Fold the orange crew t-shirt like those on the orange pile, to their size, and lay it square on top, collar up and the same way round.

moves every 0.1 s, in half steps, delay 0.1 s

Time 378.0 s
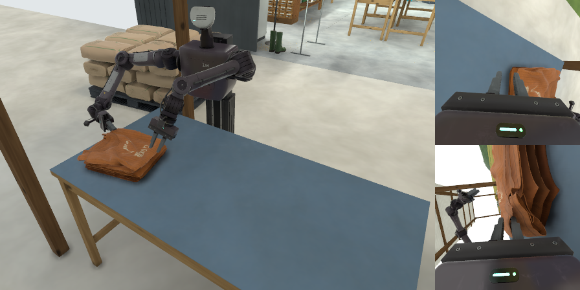C535 R353719604570519431487598514015e355653699 L427686513456588484413463533025e521613565

hold
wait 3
R497498503
R491500505
R483500505
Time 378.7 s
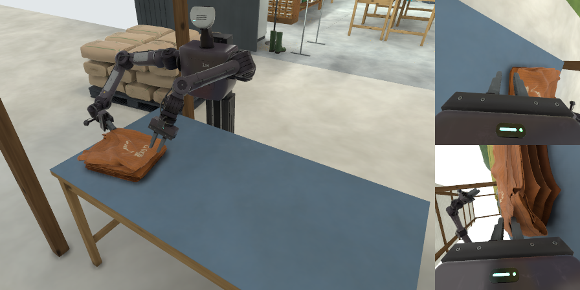C535 R352718604570519431487598514015e355653699 L427686513456588484413463533025e521613565

R478498509
R472498511
R471498513
R472498519
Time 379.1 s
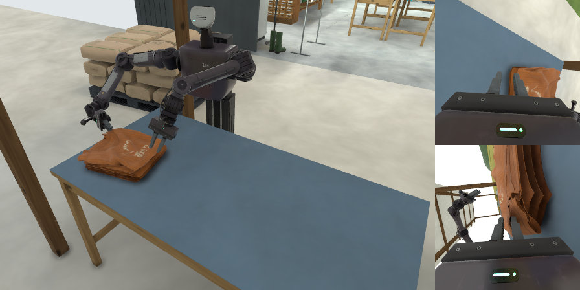C535 R347718605570519431487598514015e355656698 L427686513456588484413463533025e521613565

R475498520
R478498524
R481496525501502502500
R483494526
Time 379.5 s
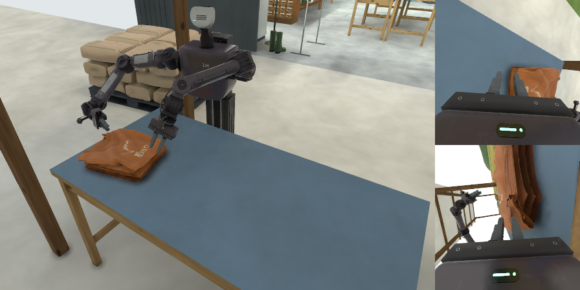C535 R341718610570519431487598514015e356659698 L427686513456588484413463533025e521613565

R483492526503502503500
R481490527
R481486525501502502500
R483488526501502502500
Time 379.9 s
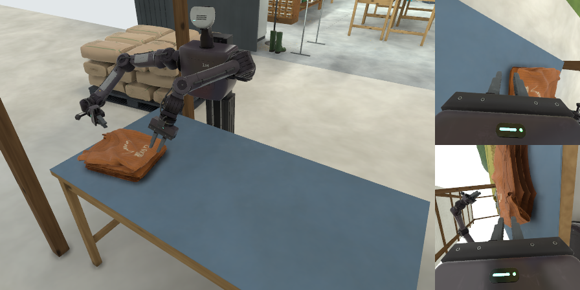C535 R336716616568522430485598515015e356657701 L427686513456588484413463533025e521613565

R481486527503502501500
R483486526503502501500
R488486521
R492490515501500502500
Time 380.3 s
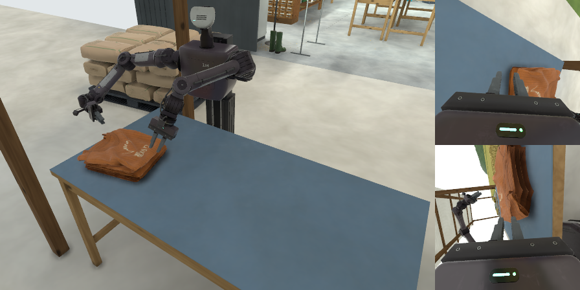C535 R332713621567523429484597517015e357656704 L427686513456588484413463533025e521613565

R493492513
hold
hold
hold
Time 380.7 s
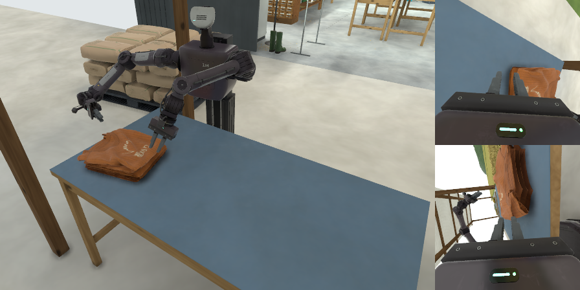C535 R330712624566524429483597518015e357655705 L427686513456588484413463533025e521613565

hold
R501504496500500500520
R499508490
R497512482497498499500
R495516478497496499500
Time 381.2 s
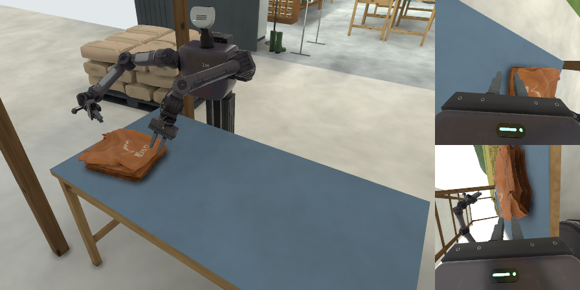C535 R329713622566524429484597518015e357656703 L427686513456588484413463533025e521613565

R496520474497496499500
R497518470497496497500
R501518468497496497500
R503518470497494499500
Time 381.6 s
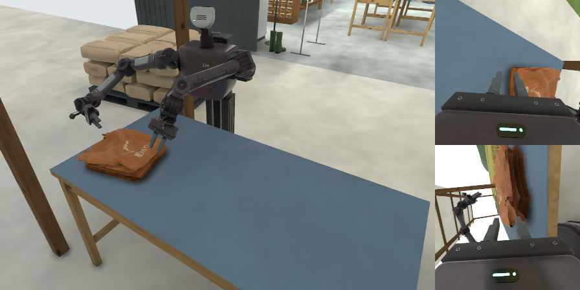C535 R328717616569521431485598515035e356664696 L427686513456588484413463533025e521613565

R506514473497494499500
R511512474497496497500
R513510473497496497500
R515508474497496499500
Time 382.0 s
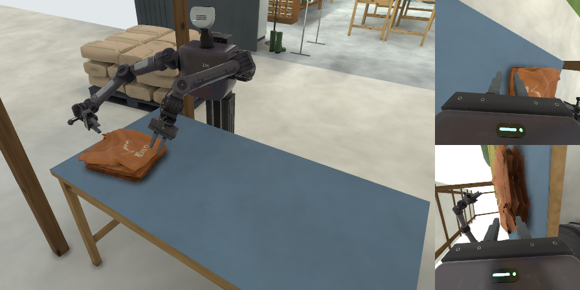C535 R329720610572518433487598512035e357670687 L427686513456588484413463533025e521612565

R516504478499496498500
R519502480499498498500
R525502480
R527500479
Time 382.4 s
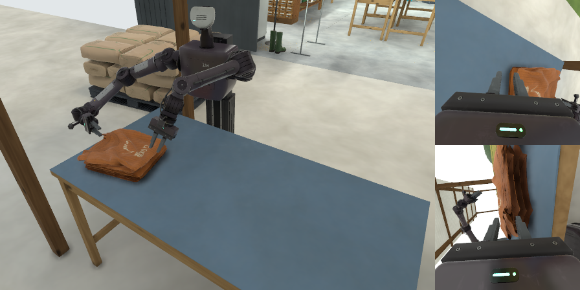C535 R332722604574516435488599511035e357673683 L427686513456588484413463533025e521612565

R526498482
R525500486
R520500490
R515498493
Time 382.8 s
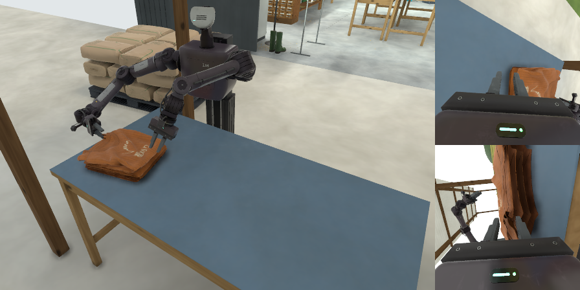C535 R337722600574516435488599511035e357671684 L427686513456588484413463533025e521612565

R510498497
hold
R503500501
hold
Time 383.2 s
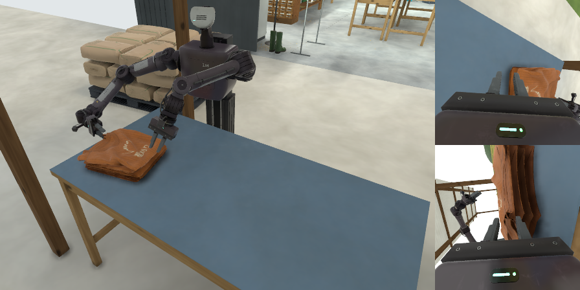C535 R339722599574516435488599510035e356670684 L427686513456588484413463533025e521612565

R503500501500500500465
hold
hold
hold
hold
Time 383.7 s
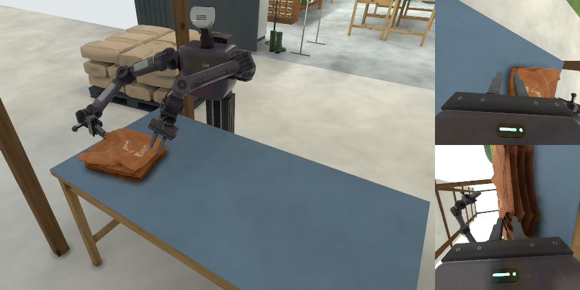C535 R339722599574516435488599511013e356670684 L427686513456588484413463533025e521612565

hold
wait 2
R503494501497500499500
R502490499
R501486497497500497500
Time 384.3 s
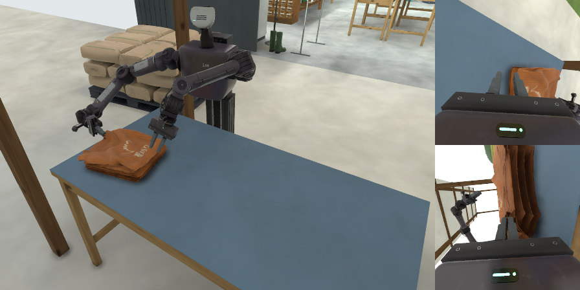C535 R339721599574515435489599510003e357670685 L427686513456588484413463533025e521612565

R499482498496500495500
R499486496496500495500
R498490494496500495500
R498494492497498497500
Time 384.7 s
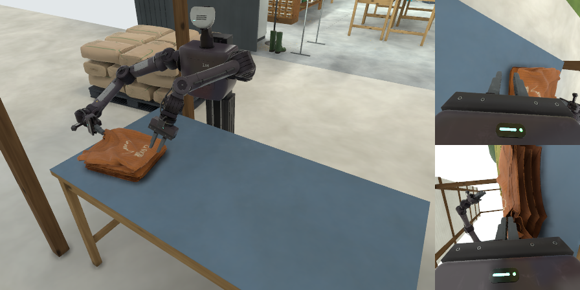C535 R338718598575511435492599507003e357671685 L427686513456588484413463533025e521612565

R497496490
R498496486500498500500
R495498485500498500500
R495498483
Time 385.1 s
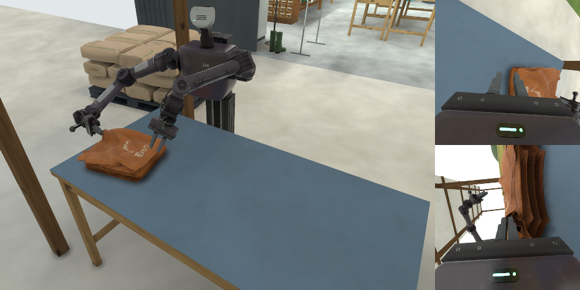C535 R337718596576509436493600506003e357673681 L427686513456588484413463533025e521612565

R495500483500498500500
R495500483
R495500485500498500500
R496498489
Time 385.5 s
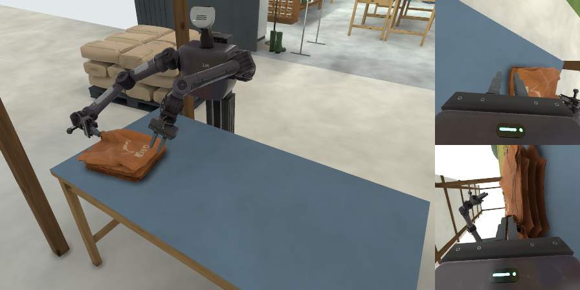C535 R336718592577509437493600506003e359675674 L427686513456588484413463533025e521612565

R500498492
hold
hold
hold
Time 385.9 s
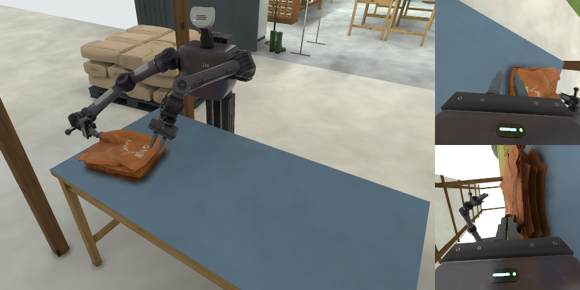C535 R335717590577509437493600506003e359676670 L427686513456588484413463533025e521612565

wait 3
R503500501
R503502503
R506504505
R506504505
R506506506501500502500
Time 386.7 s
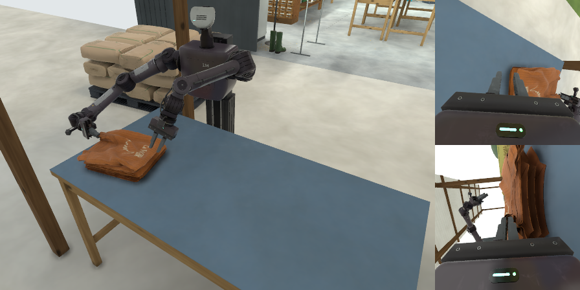C535 R335718590577509437493600506003e359676670 L427686513456588484413463533025e521612565

R507506508
R507506508
R506508506
R506508506
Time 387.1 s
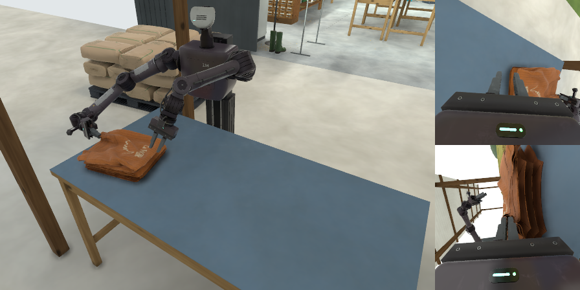C535 R336720591577510437492600506003e359676672 L427686513456588484413463533025e521612565

R506504506
R506502505501500502500
R505502503
hold
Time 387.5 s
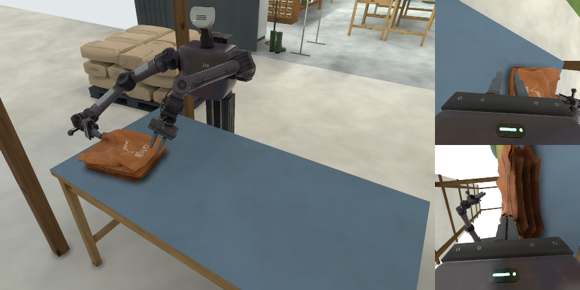C535 R337721592577510437492599506003e359676673 L427686513456588484413463533025e521612565

hold
R503500501500500500513
hold
hold
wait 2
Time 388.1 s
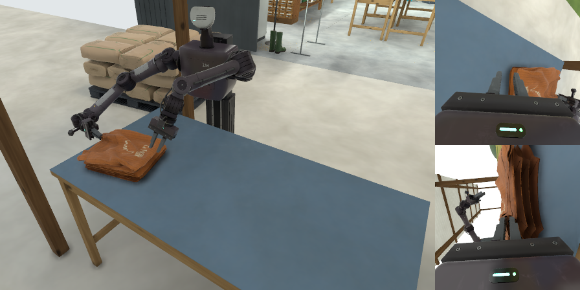C535 R337721592577510437492599506015e359676673 L427686513456588484413463533025e521612565

hold
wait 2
R495500504
R487500504
R478500503503502501500
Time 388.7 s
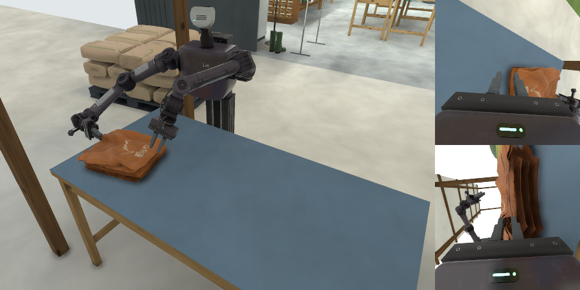C535 R336722593577510437492599506016e359677673 L427686513456588484413463533025e521612565

R473500506503504501500
R471500513501504502500
R472498519501504504500e503500484
R478496524504504505500e492488513 Le499496503
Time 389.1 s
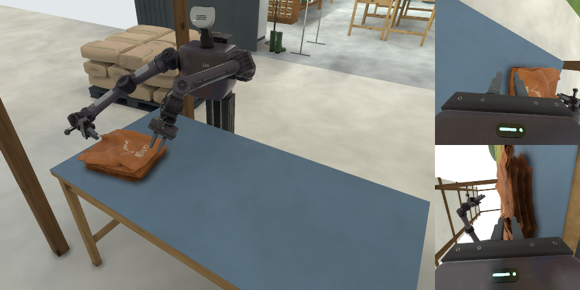C535 R330722594576512436491599508016e361678666 L427686513456588484413463533025e521612565

R480494529506504505500e486480528
R482490531506504505500
R484484530504504507500
R489480531504504507500
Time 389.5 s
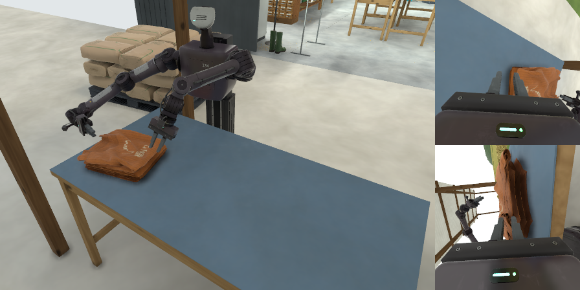C535 R324720600573516434488599511016e359674671 L427686513456588484413463533025e521612566

R489478533506504506500
R492474534506502506500
R494470535504502505500
R499472536504504505500
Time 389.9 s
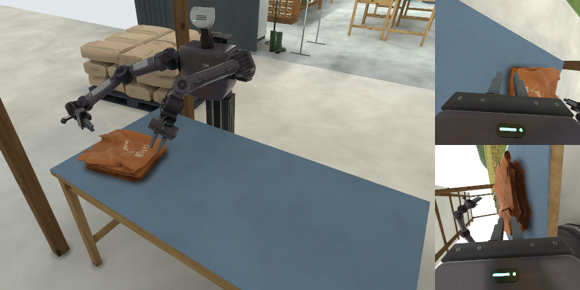C535 R321716607570523433483597516016e355667682 L427686513456588484413463533025e521612566

R502474533504504505500
R504478526
R506486519503500501500
R505492509
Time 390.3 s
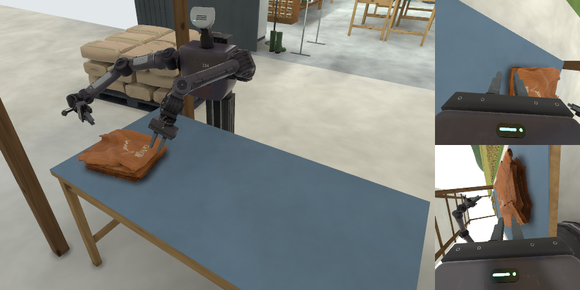C535 R321710614568527432481596519016e355660692 L427686513456588484413463533025e521612566

hold
hold
hold
Re500494500
Re499484503
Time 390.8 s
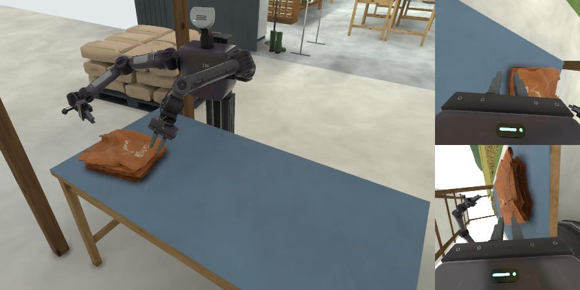C535 R321709615568528432481596520016e354659693 L427686513456588484413463533025e521612566

R501498502e498482501
Re497484499
hold
Re499490496
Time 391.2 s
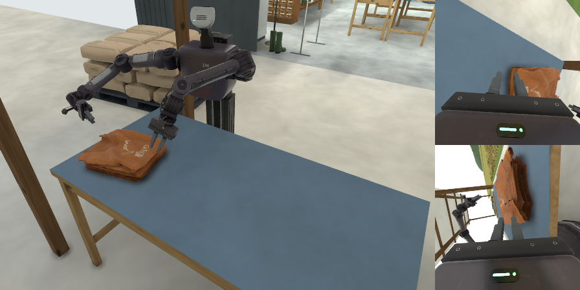C535 R321709615568527432481596519016e354655694 L427686513456588484413463533025e521612566

Re495484491
hold
Re497492482
Re496492474
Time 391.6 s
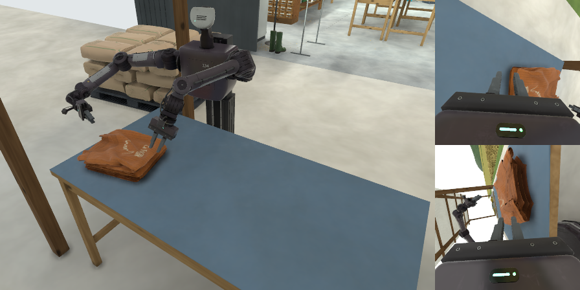C535 R321709615568527432481596519016e354653693 L427686513456588484413463533025e521612566

Re496494472
Re497498470
R503500501500500500519e494500468
R505494496503502503500e500492481
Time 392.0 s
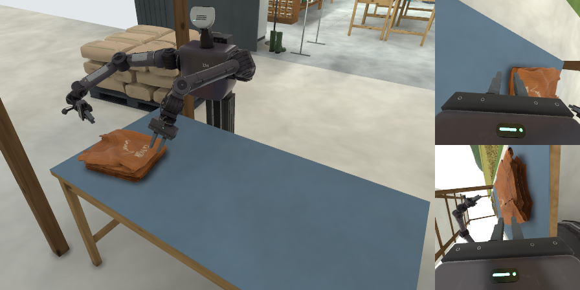C535 R321709615568527432481596519016e353651687 L427686513456588484413463533025e521612566

R508486491506504505500e498482507
R514478485511506507500e502474527
R519470480516510512500
R523464474519512515500
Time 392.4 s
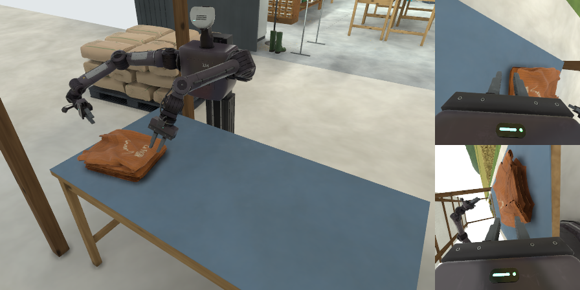C535 R322707613565533431478594525035e353648689 L427686513456588484413463533025e521612566

R528462468522514516500
R530464463522514518500
R530468461524516518500
R531474457524516518500
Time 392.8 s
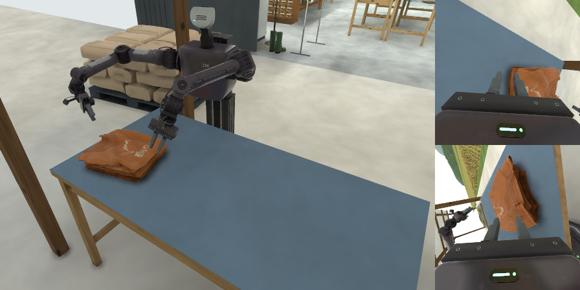C535 R328699606552551432471586542035e355644699 L427686513456588484413463533025e521612566

R531480457523516520500
R534488454519510521500
R536494453515500522500
R537498451513492523500
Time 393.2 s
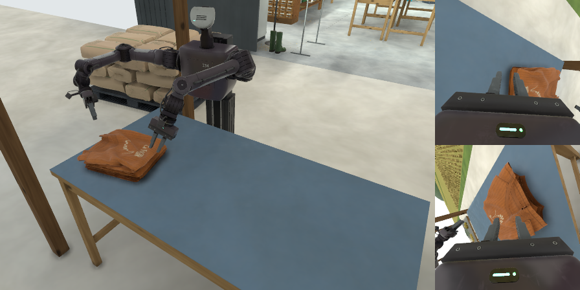C535 R334694596536569437464572559035e355643701 L427686513456588484413463533025e521612566

R536500449512486526500
R540502448510482526500
R542502445508482527500
R543502443508482527500
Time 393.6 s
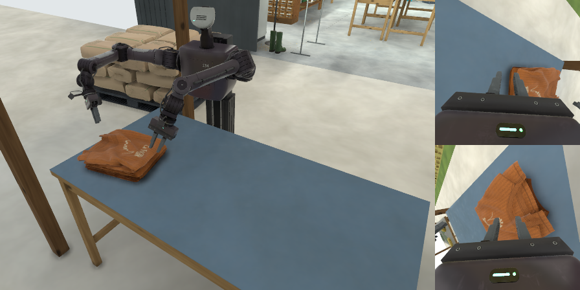C535 R342695584527581447446558561035e353639690 L427686513456588484413463533025e521612566

R545504442508482527500
R546508440510482526500
R547510437510482526500
R549512435508482527500
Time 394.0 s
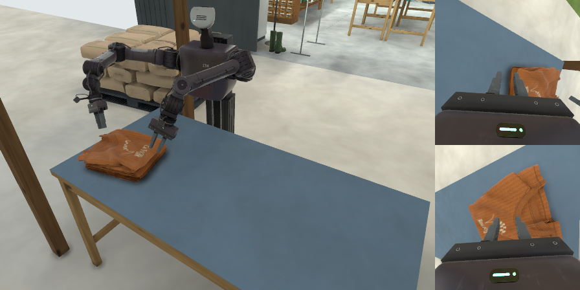C535 R352696571517589457428541556035e354633674 L427686513456588484413463533025e521612566

R549516435508482527500
R550520432508484527500e537474403
R551522430508484527500
R551520434508484525500
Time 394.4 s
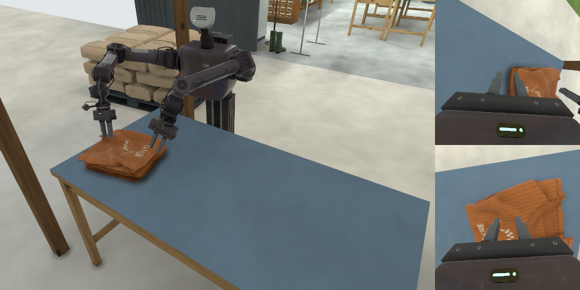C535 R362699555503594465414521547035e359628654 L427686513456588484413463533025e521612566

R547524441509486522500
R534520454505488517500
R525514467504492511500
R514508483502496508500
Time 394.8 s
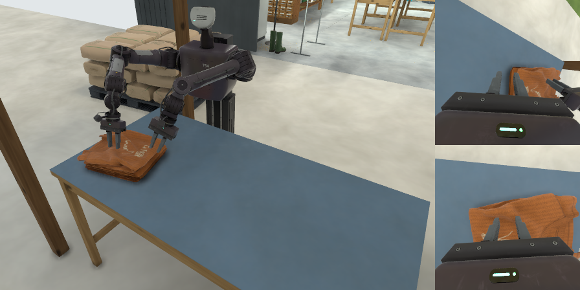C535 R372704542491595471407503538035e371626635 L427686513456588484413463533025e521612566

hold
R501500502
hold
hold
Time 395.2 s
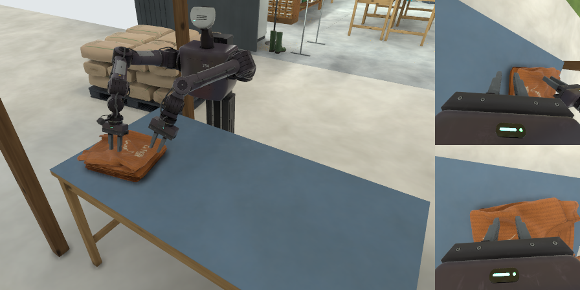C535 R374705539488595472407499536035e373627632 L427686513456588484413463533025e521612566

R503502501
R503508501
R501514502
R501518502
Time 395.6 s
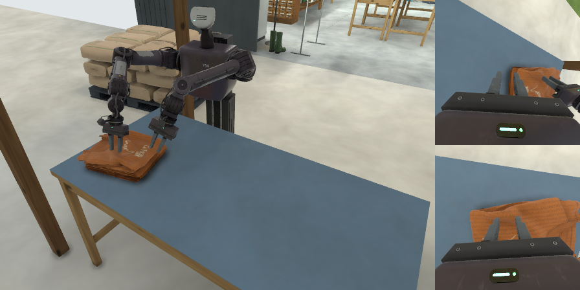C535 R374707539489595471407500536035e373627631 L427686513456588484413463533025e521612566

R503522501
R504526501
R504524499
R504522499
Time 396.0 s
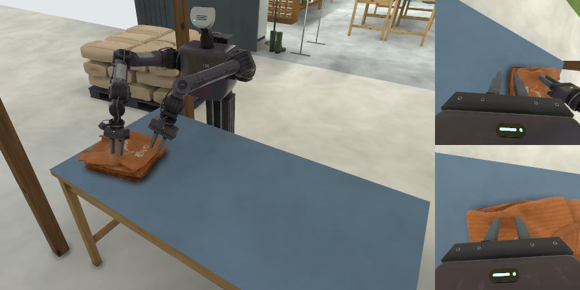C535 R374712539489595471407500536035e373629631 L427686513456588484413463533025e521612566

R506522500
R508520500
R508518498
R508516498
